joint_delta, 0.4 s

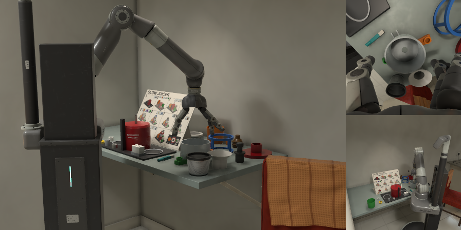R joints 67 27 -15 106 -5 57 -19, 164 -514 879, 1 1 -100, 11 -99 -1, 151, tips 0 -88 176, 30 125 157, 0 86 178, -30 125 157. Torso joints 673. Base. Camera -1870 -289 1317, 98 -6 -17, -6 -100 -1

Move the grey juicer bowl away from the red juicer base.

R502507498493494496492501t500500500i500500500m500500500r500500500 B500500500
